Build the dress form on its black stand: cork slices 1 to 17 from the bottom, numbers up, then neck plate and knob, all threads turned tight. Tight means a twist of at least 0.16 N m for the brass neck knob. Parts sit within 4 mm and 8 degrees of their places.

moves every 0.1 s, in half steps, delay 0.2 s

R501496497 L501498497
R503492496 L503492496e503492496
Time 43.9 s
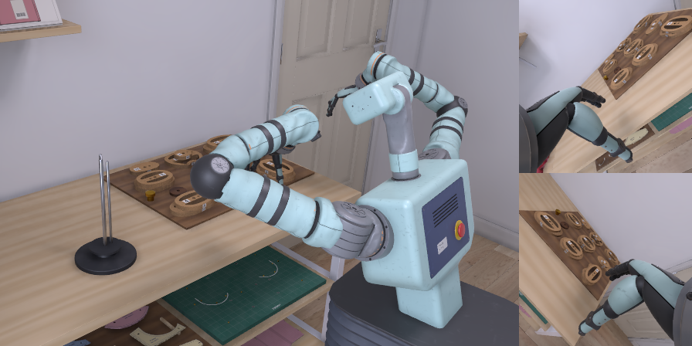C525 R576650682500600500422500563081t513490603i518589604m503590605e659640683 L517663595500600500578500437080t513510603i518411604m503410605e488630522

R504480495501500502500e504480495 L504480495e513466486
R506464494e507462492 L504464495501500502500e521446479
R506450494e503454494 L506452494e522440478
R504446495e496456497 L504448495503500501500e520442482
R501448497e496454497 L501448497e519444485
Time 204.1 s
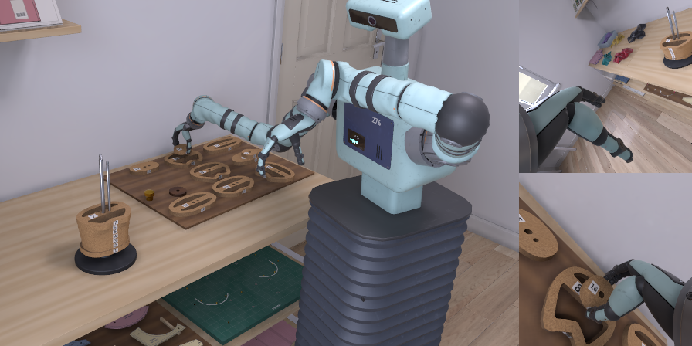C525 R447710745500600500428500569050t513508605i518570605m504570605e532678702 L522626534500600500586500551080t513510603i518411604m503410605e595581491

R463490409500502500500e472512458
R461496405
R461496405
R463496404
R463494404500502500500
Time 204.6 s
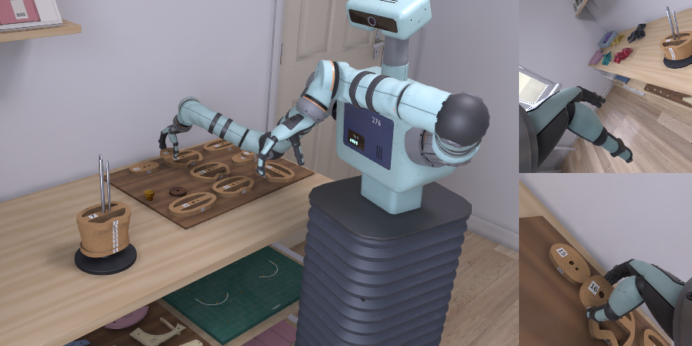C525 R437706723500600500429500570050t513508605i518570605m504570605e525681692 L522626533500600500586500551080t513510603i518411604m503410605e595581491

R463494404
R465498408
R472514424499500503500
R480530447
R490544474
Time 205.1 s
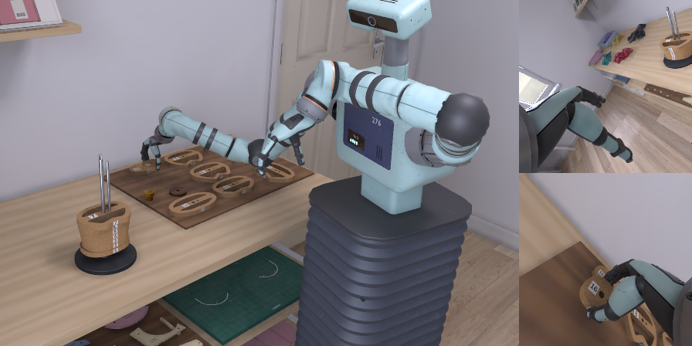C525 R427707697500600500429499571050t513508605i518570605m504570605e516681676 L522626533500600500586500551080t513510603i518411604m503410605e595581491

R501550493
R504540503500500500500
R503524501t501514498i500490499m500495499
R503510501t500505500i500497500m500498500
R502502499t500499500i500501500m500501500
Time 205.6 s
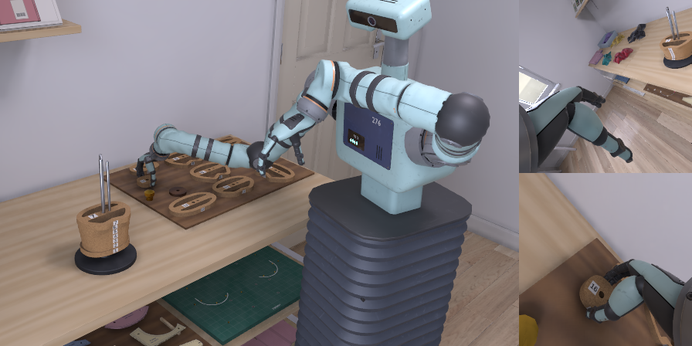C525 R424719692499600501429499571050t513508605i518570605m504570605e516682673 L522626533500600500586500551080t513510603i518411604m503410605e596581491

Rt500499500i500502500m500502500
Rt500499500i500502500m500502500
Rt500498500i500502500m500503500
Rt500495500i500506500m500506500
Rt500493500m500506500
hold
R503498501t500498500m500503500
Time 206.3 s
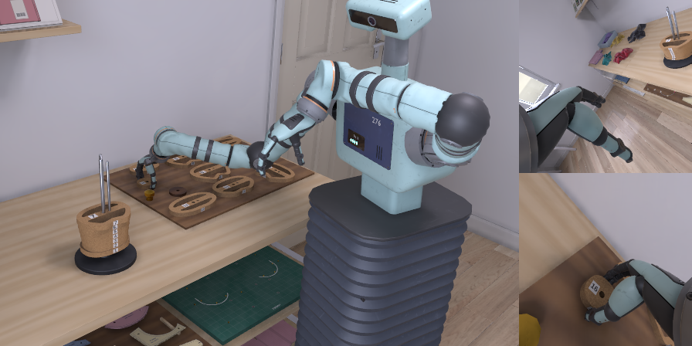C525 R424720692499600500429499571058t512504605i518575605m504575605e516682674 L522626533500600500586500551080t513510603i518411604m503410605e596581491

Rt500501500m500501500
hold
hold
R503472501e496496505
R504446503
R505436509
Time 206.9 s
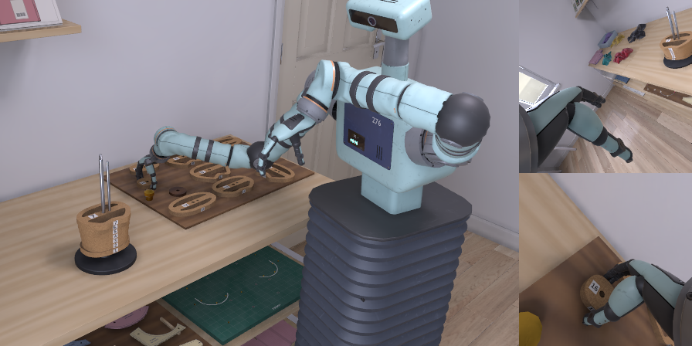C525 R425719692499600500429499571066t512500605i518578605m504579605e516682674 L522626533500600500586500551080t513510603i518411604m503410605e596581491

R512440521498500501500
R523456549494500506500
R533474580493500508500
R540484597491500509500
R543488602489500509500
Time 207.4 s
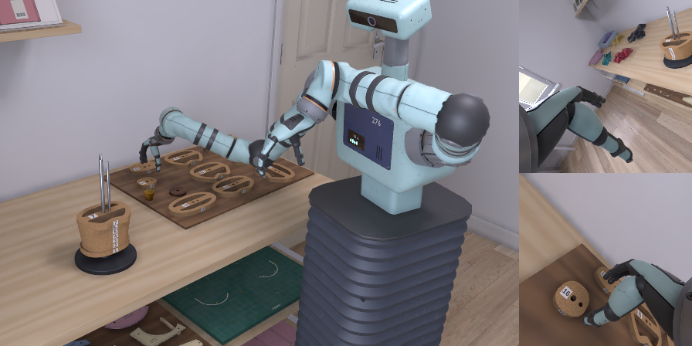C525 R428706700496600498429499571066t512500605i518578605m504579605e517682676 L522626533500600500586500551080t513510603i518411604m503410605e596581491

R543488602489500509500
R542486600491500509500e537490562
R541486598491500509500
R541488598491500509500
R539494591493500508500
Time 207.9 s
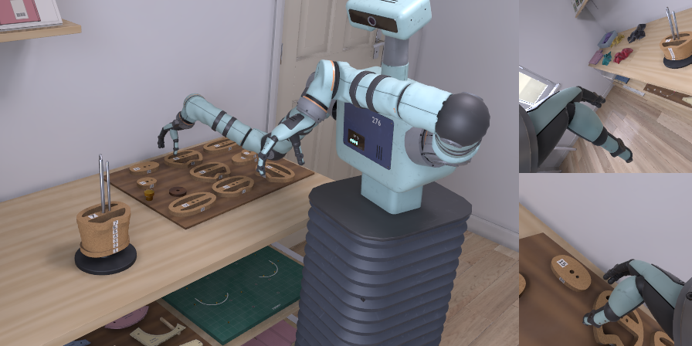C525 R438703728488599488429500570066t512500605i518578605m504579605e527681692 L522626533500600500586500551080t513510603i518411604m503410605e596581491

R535502579495500507500
R527510561496500505500
R519516542
R516520532
R513522527501502502500
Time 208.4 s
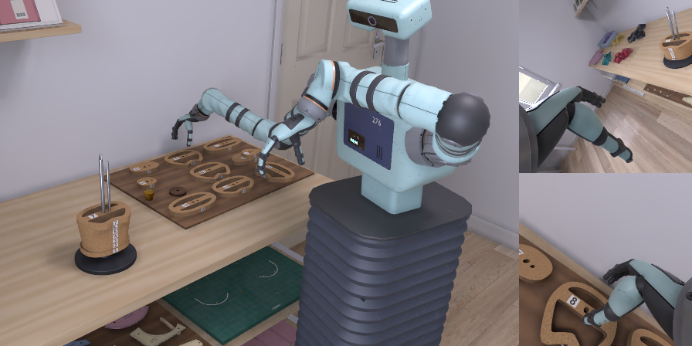C525 R447705749482597482429500570066t512500605i518578605m504579605e534677704 L522626534500600500586500551080t513510603i518411604m503410605e596581491

R509512516
R505502504
R503498498500500500500
hold
R502496499
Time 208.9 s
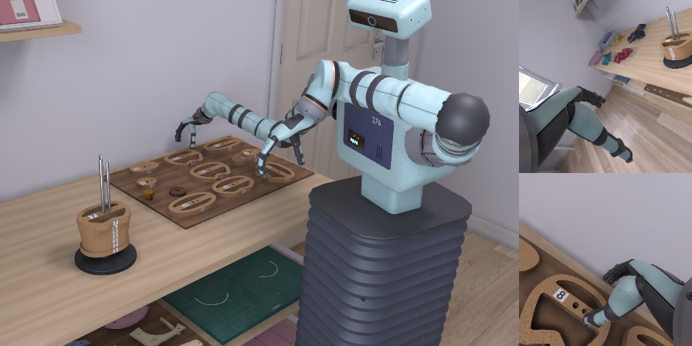C525 R449709754482597482429500571066t512500605i518578605m504579605e535676706 L522626533500600500586500551080t513510603i518411604m503410605e596581491

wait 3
R503516498
R504536500
R504534500
R503524498t500503500i500498500m500497500
R503520498t500505500i500496500m500498500
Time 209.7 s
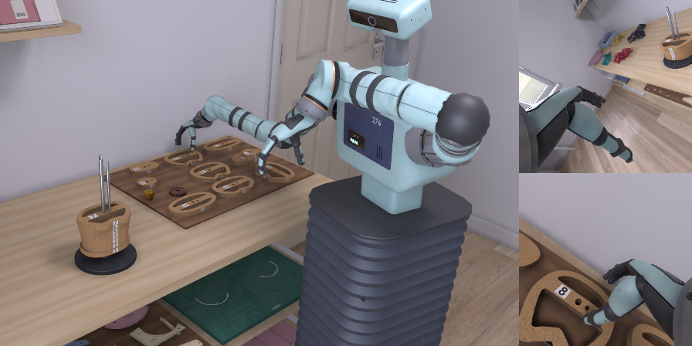C525 R449713753482597482429500571066t512500605i518578605m504579605e535677705 L522626533500600500586500551080t513510603i518411604m503410605e596581491

R502516499t500502500i500498500m500498500
Rt500506500i500496500m500498500
R503498501t500499500i500501500m500499500
Rt500499500i500501500
Rt500499500i500499500m500495500
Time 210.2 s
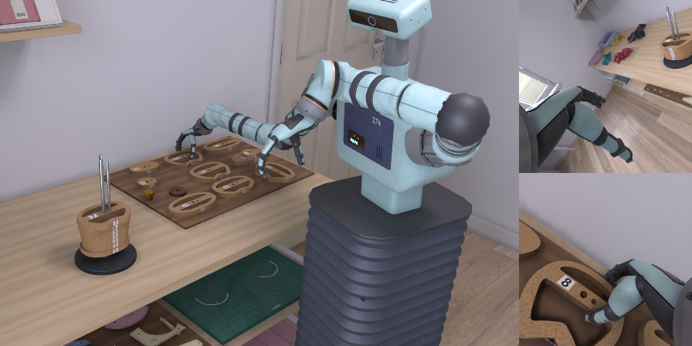C525 R449719753482597482429500571060t513504605i518575605m504577605e535677705 L522626533500600500586500551080t513510603i518411604m503410605e596581491

Ri500499500
Rm500495500
Rm500495500
Rm500495500
Rt500505500i500496500m500499500
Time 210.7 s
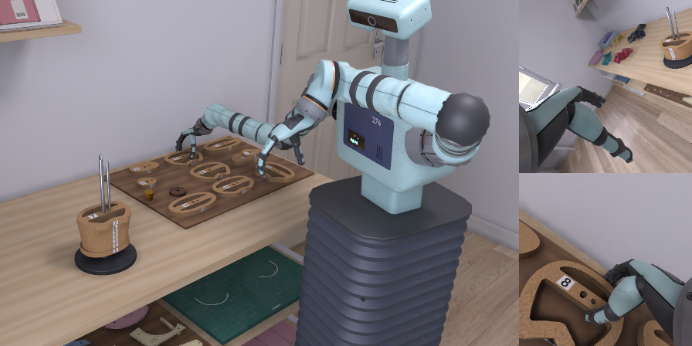C525 R449719754482597482429500571057t513503605i518575605m504571605e535677705 L522626533500600500586500551080t513510603i518411604m503410605e595581491

Rt501514500i500491500m500498499
Rt501522499i500487500m500496499
Rt501521498i500487499m500493499
Rt501521498i499486499m500491499
Ri499485499
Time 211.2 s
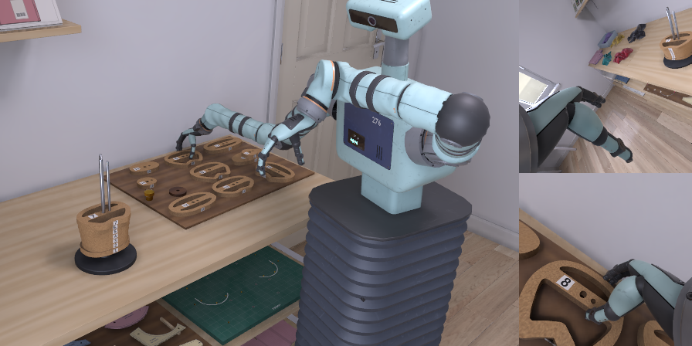C525 R449719754482597482429500571053t513506605i518572605m504571605e535677705 L522626533500600500586500551080t513510603i518411604m503410605e595581491

hold
Ri500486499
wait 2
R502472499
R502446499
R502432495
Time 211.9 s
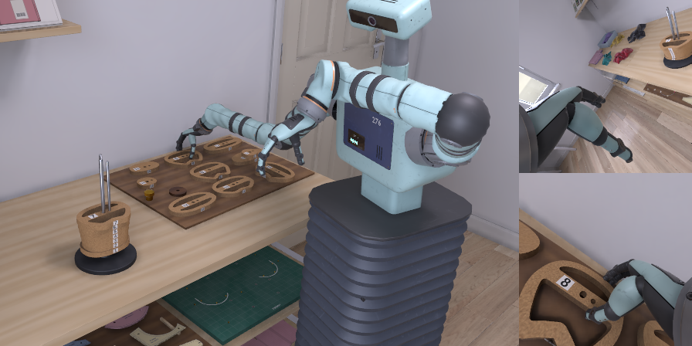C525 R449719753482597482429500571053t513506605i518572605m503570605e535677705 L522626533500600500586500551080t513510603i518411604m503410605e595581491

R499430482
R494436456
R488444429
R484448413
R483448409
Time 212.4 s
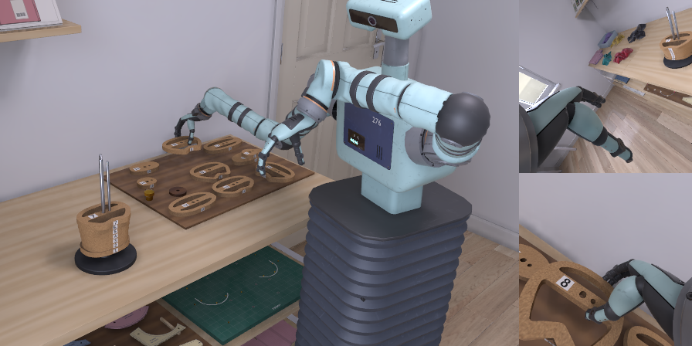C525 R448702747481597482429500571053t513506605i518572605m503570605e535677705 L522626534500600500586500551080t513510603i518411604m503410605e596581491

R483448409498498501500
R483448409
R483448409499498498500
R483448409
R483448409
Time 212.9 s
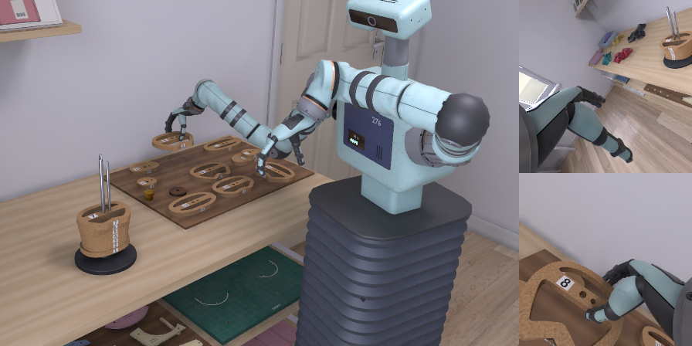C525 R443690725481597482429499571053t513506605i518572605m503570605e531682695 L522626533500600500586500551080t513510603i518411604m503410605e595581491

R483448409
R484446410498498501500
R484448410
R484448410
R484448410
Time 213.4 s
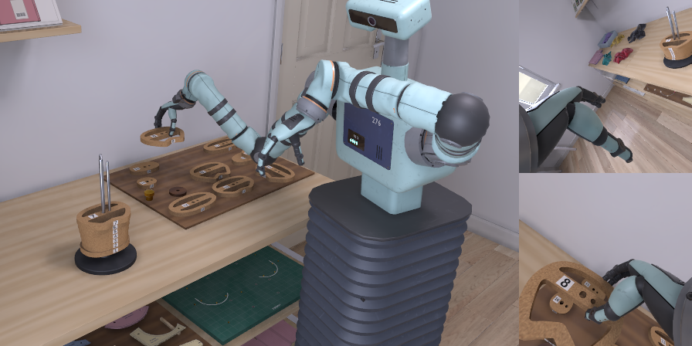C525 R437675698481597482429499570053t513506605i518572605m503570605e519682682 L522626533500600500586500551080t513510603i518411604m503410605e595581491

R484446410
R484446410500498500500
R484448410
R484448410
R484448410
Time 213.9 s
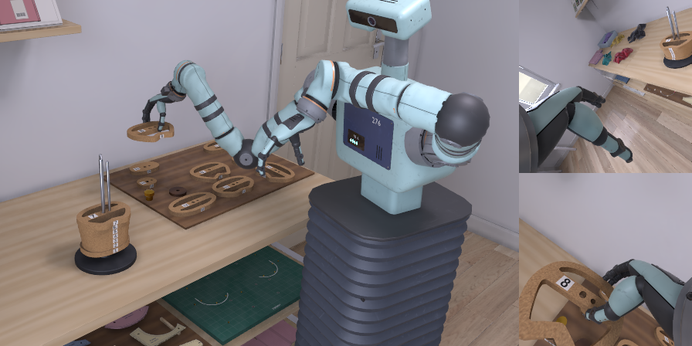C525 R432661673482597482428499569053t513506605i518572605m503570605e506676662 L522626533500600500586500551080t513510603i518411604m503410605e595581491

R483448411500498500500
R483448411
R484450410e479454445
R484452410e482454451
R484454410e484452451
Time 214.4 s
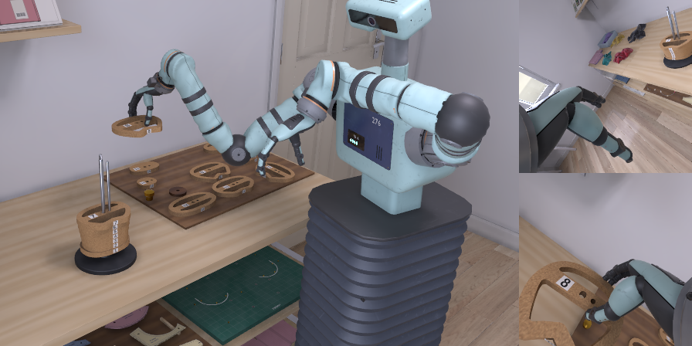C525 R427648648482597482427499569053t513506605i518572605m503570605e498665643 L522626533500600500586500551080t513510603i518411604m503410605e596581491

R484460406t500521498e488452454
R483466404498498501500
R482474402
R482480402
R482486402
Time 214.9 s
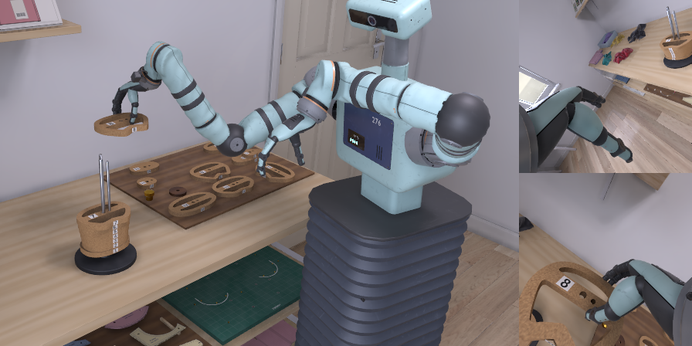C525 R422638622482597482427499568053t512506605i518572605m503570605e495652629 L522626533500600500586500551080t513510603i518411604m503410605e596581491

R481490405
R486492421
R490494441
R496496468
hold
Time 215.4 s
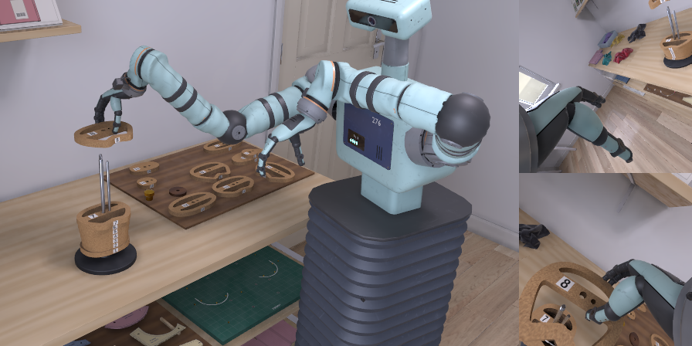C525 R417635597482597482427499568053t512506605i518572605m503570605e494639619 L522626533500600500586500551080t513510603i518411604m503410605e596581491

hold
hold
hold
hold
hold
R502498503
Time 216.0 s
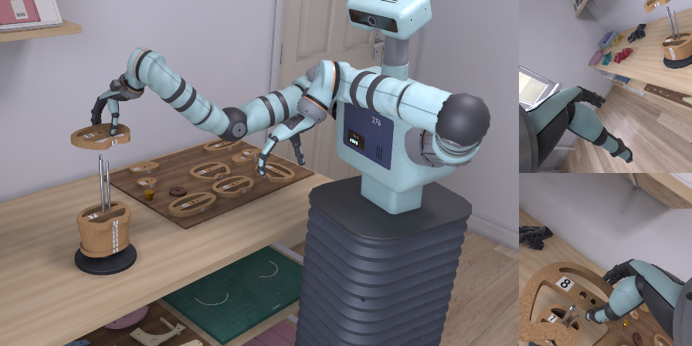C525 R416635594482597481427499568053t512506605i518572605m503570605e494637618 L522626533500600500586500551080t513510603i518411604m503410605e596581491

hold
hold
Rt502521498i499486499
hold
hold
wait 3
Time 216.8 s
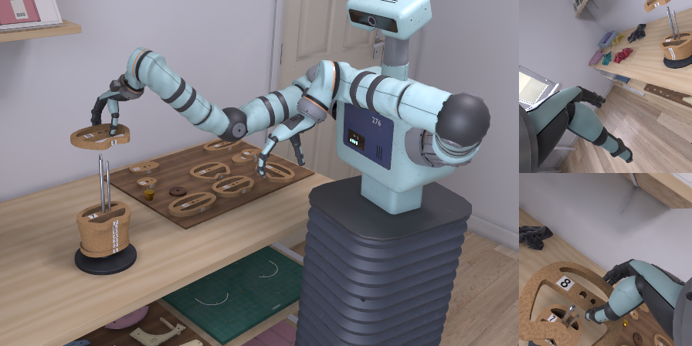C525 R416635594482597481427499568053t512506605i517572605m503570605e494637618 L522626533500600500586500551080t513510603i518411604m503410605e596581491

R501518502e497512511
R502538503498502501500e500528516
R502542503
R502536503498502501500
R502526503
R503516501498500501500
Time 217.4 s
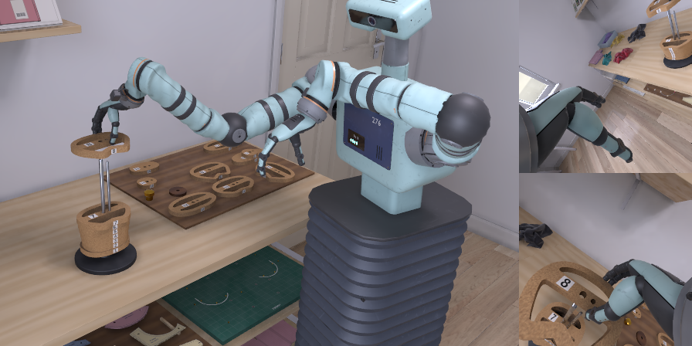C525 R416642594481596481427500569053t512506605i517572605m503570605e494642620 L522626533500600500586500551080t513510603i518411604m503410605e596581491

R503514501
R504514503
R504512503
R503508501
R501504502
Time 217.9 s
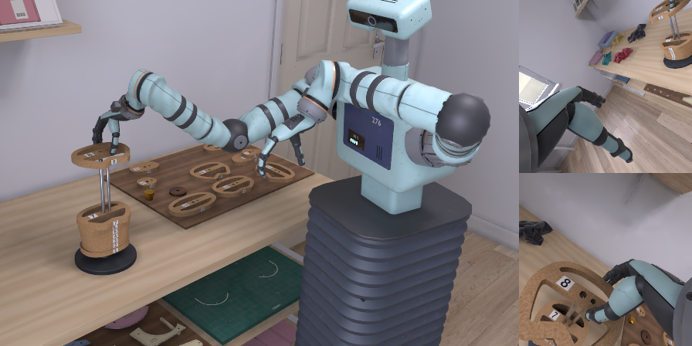C525 R416648595481596480428500569053t512506605i517572605m503570605e495646622 L523626533500600500586500551080t513510603i518411604m503410605e596581491

R501502502
R501504502
R501504502
R503502501
hold
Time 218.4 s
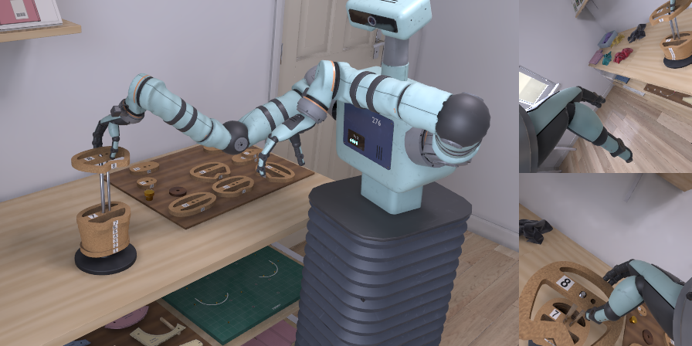C525 R416651594481596480428500569053t513506605i517572605m503570605e496648622 L522626533500600500586500551080t513510603i518411604m503410605e596581491

hold
hold
R501506502
R501518502
R504532503
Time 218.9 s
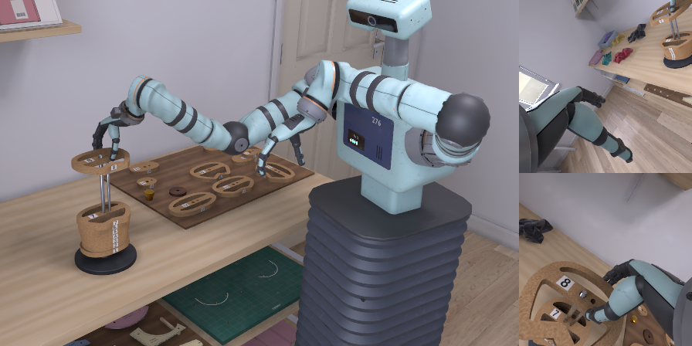C525 R416652594481596480428500569053t513506605i517572605m503570605e496648622 L522626533500600500586500551080t513510603i518411604m503410605e596581491

R504546503
R501564502
R501578502500498500500e506534524
R501584502e506534527
R504582503500500500500t500521498m501493499e507528521
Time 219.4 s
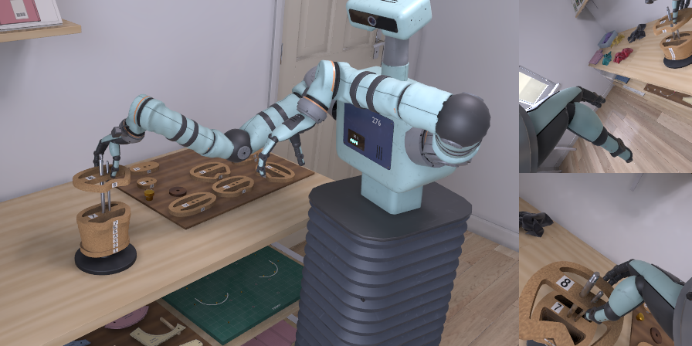C525 R416666594481596480428500569053t513506605i517572605m503570605e498654625 L522626533500600500586500551080t513510603i518411604m503410605e596581491

R504568503
R502550503
R502532503
R503518501t500516498i500490499m500494499
R503510501t500506500i500497500m500498500
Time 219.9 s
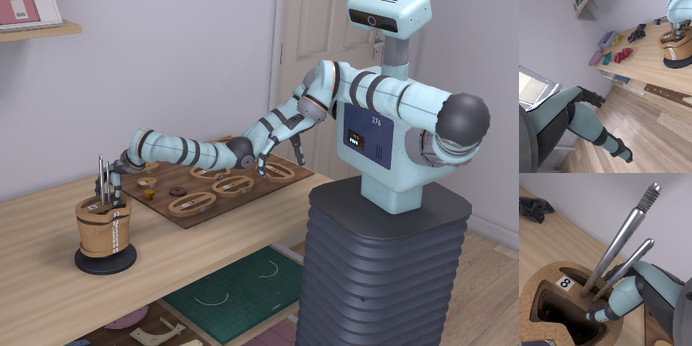C525 R416685594481596481428499569053t512506605i517572605m504570605e500662630 L522626533500600500586500551080t513510603i518411604m503410605e596581491

Rt500499500i500501500m500501500
Rt500499500i500501500m500501500
Rt500499500i500502500m500502500
R501498502t500498500i500502500m500503500
Rt500496500i500504500m500504500
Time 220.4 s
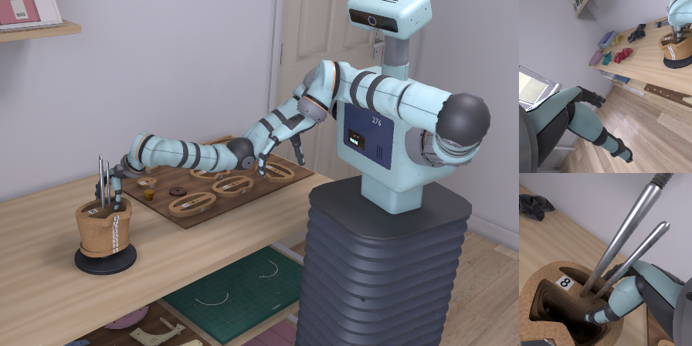C525 R416687594481596480428500569057t512503605i518573605m504571605e501663631 L523626533500600500586500551080t513510603i518411604m503410605e596581491

hold
Rt500499500m500505500
R504484503i500501500
R504468503i500501500
R514464513
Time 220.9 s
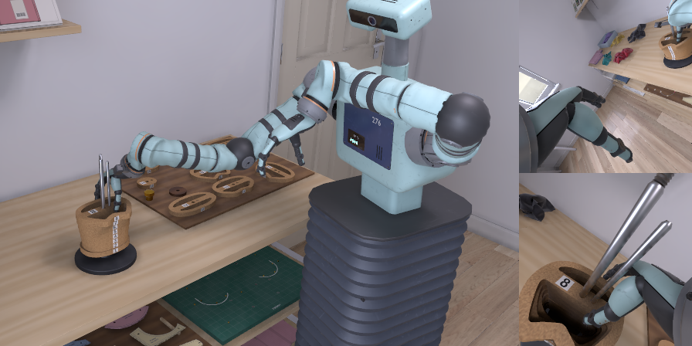C525 R416687594481596481428500569065t512500605i518577605m504577606e501663631 L522626533500600500586500551080t513510603i518411604m503410605e596581491

R531472531
R552482551
R566486569e542560530
R570492580e547560536
R566496587t501499500i500501500e547554536
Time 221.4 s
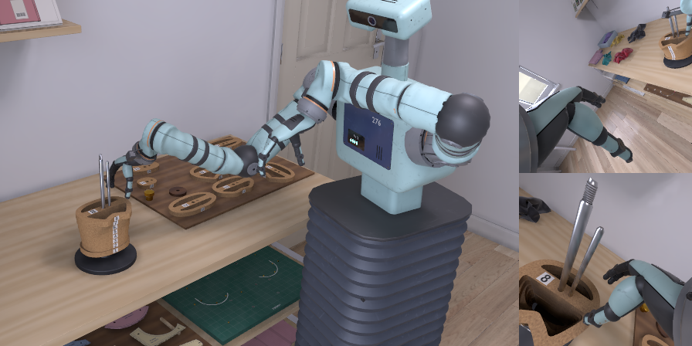C525 R424680603481596480427500569066t512500605i518578605m504579605e505669632 L522626533500600500586500551080t513510603i518411604m503410605e596581491

R559500590e545548536
R554506593e544542542
R546512596e539536549
R539516599e538530557
R536518601e536526565
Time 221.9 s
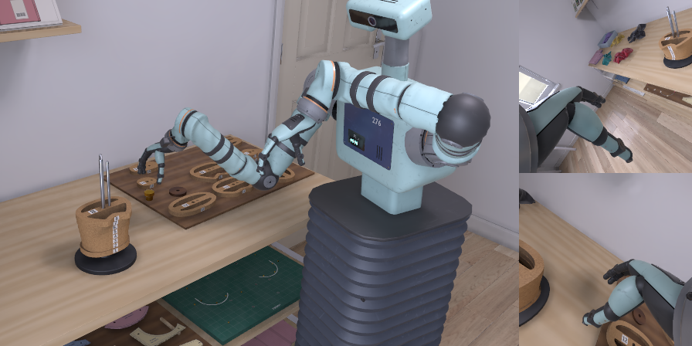C525 R440681626480596480427500569067t513500605i518579605m504579605e518684643 L522626533500600500586500551080t513510603i518411604m503410605e596581491

R535518600502500499500e535522575
R535518600e536518576
R532518599e540514572
R532518599e543508570
R534518598501500497500e547504572
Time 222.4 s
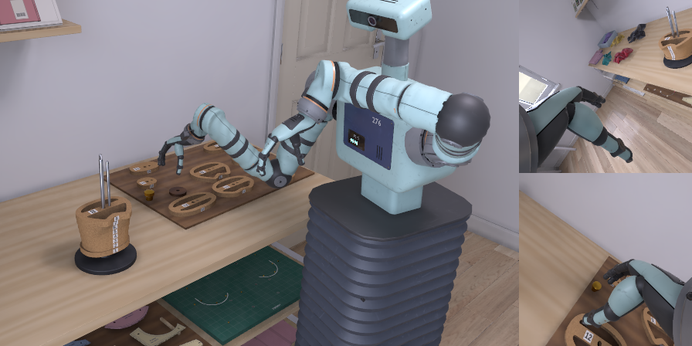C525 R450686654481596480427500569067t513500605i518579605m504579605e529691662 L522626533500600500586500551080t513510603i518411604m503410605e596581491

R534518598e549500571
R533518601
R532518599
R534518598
R534518598e562476575
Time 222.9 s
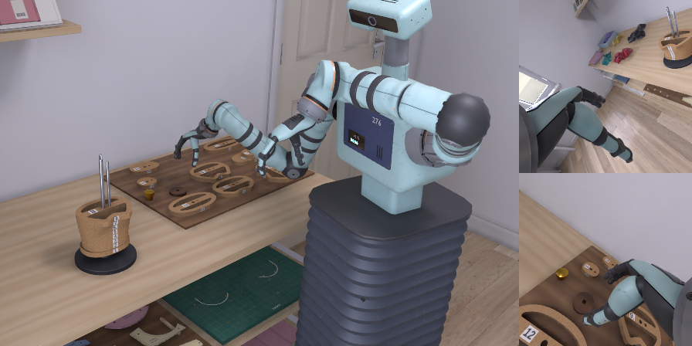C525 R458692681482596480427500569067t513500605i518579605m504579605e543692682 L522626533500600500586500551080t513510603i518411604m503410605e596581491

R534518598501498502500e561470573
R534518598e558474555
R534518598502500499500
R532518590
R527522577
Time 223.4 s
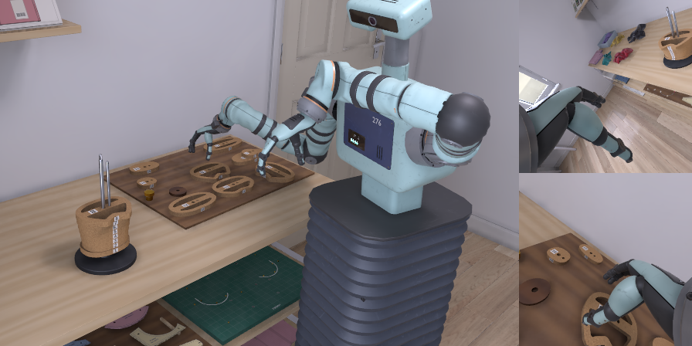C525 R467698708482596480427500568067t513500605i518579605m504579605e560686700 L522626533500600500586500551080t513510603i518411604m503410605e595581491

R522524561
R518524545
R514524533
R511524528
R509518520
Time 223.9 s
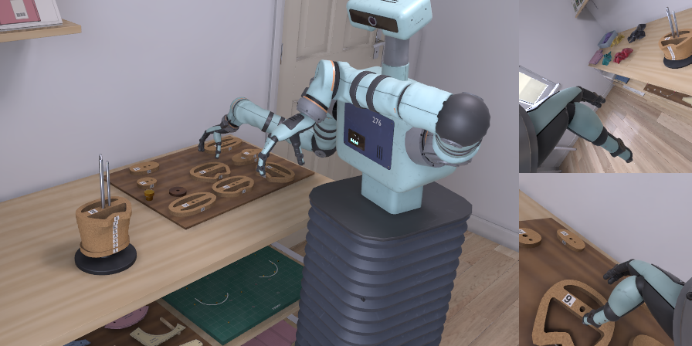C525 R473705726483597481427500568067t513500605i518579605m504579605e568682706 L522626533500600500586500551080t513510603i518411604m503410605e595581491

hold
R503498501
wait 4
R501496497
hold
hold
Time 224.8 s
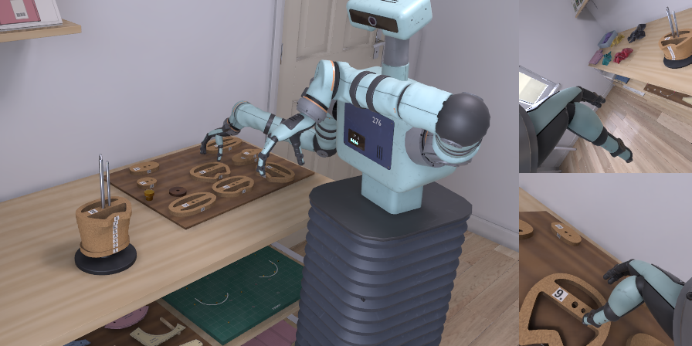C525 R474709729483597481427500568067t513500605i518579605m504579605e570682706 L522626533500600500586500551080t513510603i518411604m503410605e595581491

hold
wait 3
R503518498
R505538497
R503536498
R502526499t500502500i500498500m500498500
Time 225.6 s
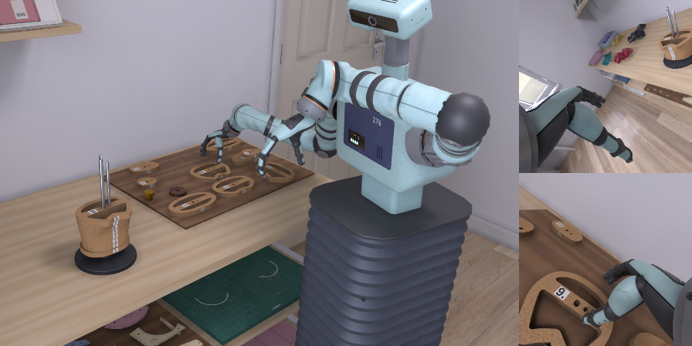C525 R474712729483597481427500568067t513500605i518579605m504579605e570682705 L522626533500600500586500551080t513510603i518411604m503410605e595581491

R502520499t500505501i500497501
R502516499t500502500i500498500
R502508499t500505500i500497500m500499500
Rt500511500i500493500m500496500
Rt499500500i500501500m500499500
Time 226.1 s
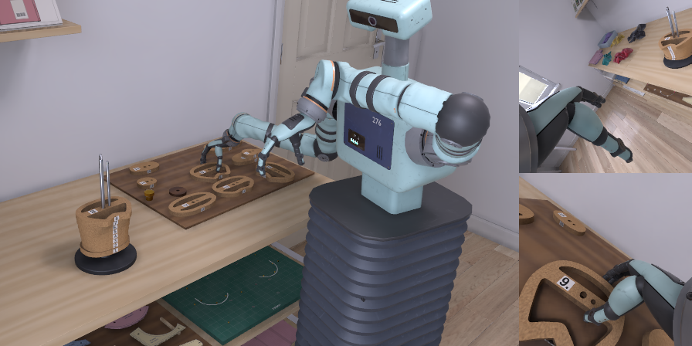C525 R474719729483597481427500568061t513503605i518576606m504577605e570684702 L522626533500600500586500551080t513510603i518411604m503410605e595581491

Rt500497500m500498500
Rm500495500
Ri500501500
Rt500498500m500495500
Ri500501500m500495500
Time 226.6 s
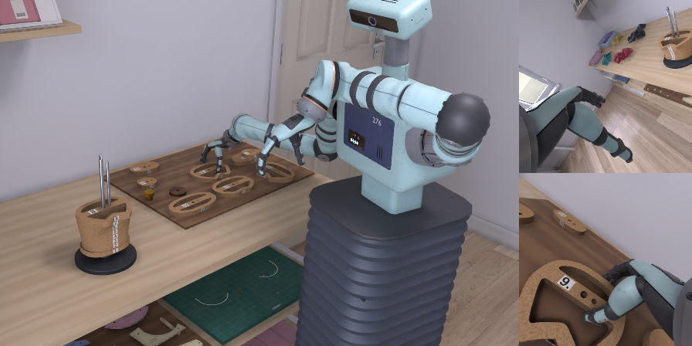C525 R474719729483597481427500568060t513503605i518577606m504573605e570684702 L522626533500600500586500551080t513510603i518411604m503410605e595581491

Rt500503500i500498500m500499500
Rt500513500i500493500m500497499
Rt501521499i499488500m500495499
Ri499489500m500493499
Rt501519498i500488499m500489498
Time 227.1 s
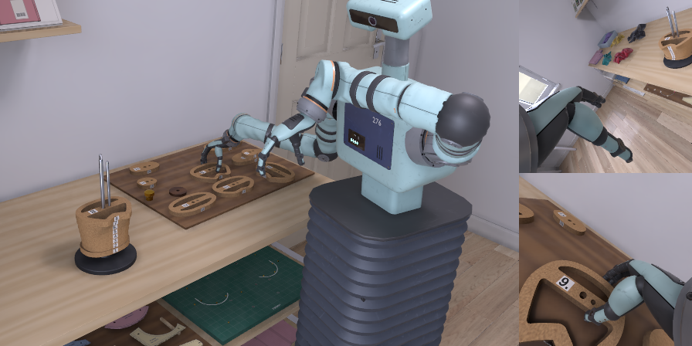C525 R474719729483597481427500568056t513505605i518574606m504571605e570684702 L522626533500600500586500551080t513510603i518411604m503410605e595581491

Rt501519498
hold
Rt500520498
hold
hold
R503470501
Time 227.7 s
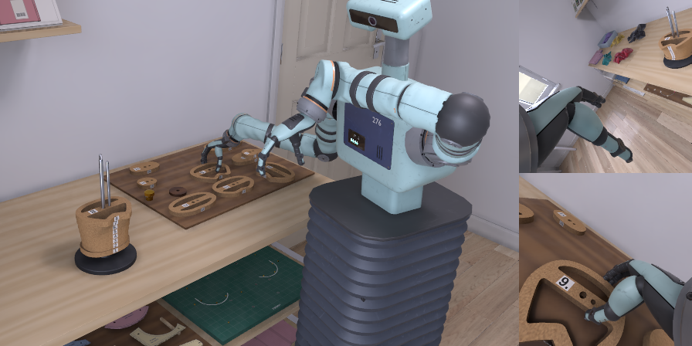C525 R474719729483597481427500568054t513505605i518572605m504570605e570684702 L522626533500600500586500551080t513510603i518411604m503410605e595581491

R502442499
R500432491
R494430481
R482432455
R472436429
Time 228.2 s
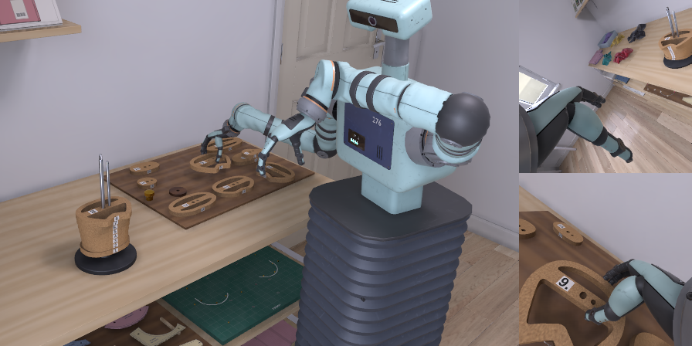C525 R474708727482597481427500568054t513505605i518572605m504570605e570682705 L522626533500600500586500551080t513510603i518411604m503410605e595581491

R467440416
R464440415
R464440415
R467440416e420508471
R467440416
